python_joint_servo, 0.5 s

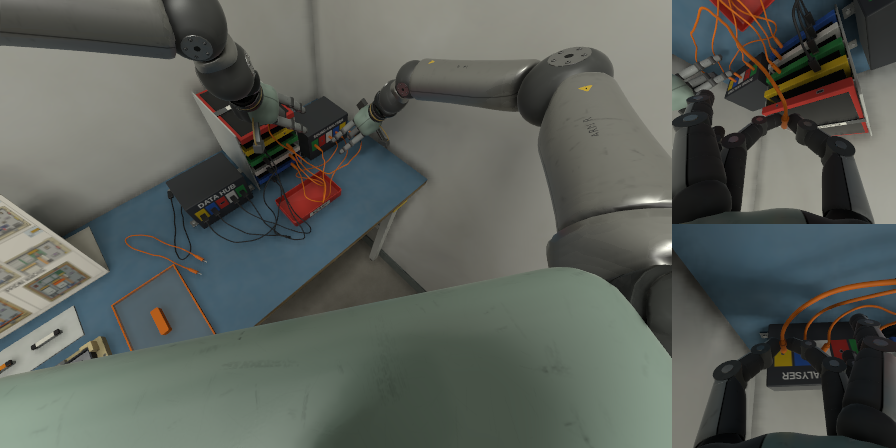R joints 90 31 -117 65 -32 7 7, 770 -201 76, 45 29 -84, -56 83 -1, 3, tips 0 -12 144, 23 78 145, 0 8 146, -23 78 145. L joints 121 21 -118 107 -57 -12 75, 634 51 273, 58 -10 -81, 17 99 0, 3, tips 0 12 144, 23 -82 144, 0 -8 146, -23 -79 145. Torso joints 791. Base. Camera 121 -13 659, 47 -9 -88, -19 -98 0
right.servo_j([1.563, 0.543, -2.037, 1.128, -0.562, 0.128, 0.127])
right.gripper.move(0.003)
right.move_thumb(0.000, -0.012, 0.144)
right.move_index(0.023, 0.078, 0.145)
right.move_middle(0.000, 0.008, 0.146)
right.move_ring(-0.023, 0.078, 0.145)
left.servo_j([2.113, 0.362, -2.055, 1.871, -0.996, -0.208, 1.315])
left.gripper.move(0.003)
left.move_thumb(0.000, 0.012, 0.144)
left.move_index(0.023, -0.082, 0.144)
left.move_middle(0.000, -0.008, 0.146)
left.move_ring(-0.023, -0.079, 0.145)
torso.move(0.791)
base.move(0.000, 0.000, 0.000)

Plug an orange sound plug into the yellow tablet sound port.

right.servo_j([1.538, 0.527, -2.036, 1.097, -0.545, 0.130, 0.119])
right.gripper.move(0.000)
right.move_thumb(0.000, 0.001, 0.138)
right.move_index(0.023, 0.079, 0.145)
right.move_middle(0.000, -0.014, 0.133)
left.servo_j([2.108, 0.364, -2.056, 1.873, -0.994, -0.214, 1.314])
left.gripper.move(0.000)
left.move_thumb(0.000, -0.002, 0.138)
left.move_middle(0.000, 0.013, 0.135)
left.move_ring(-0.023, -0.080, 0.144)
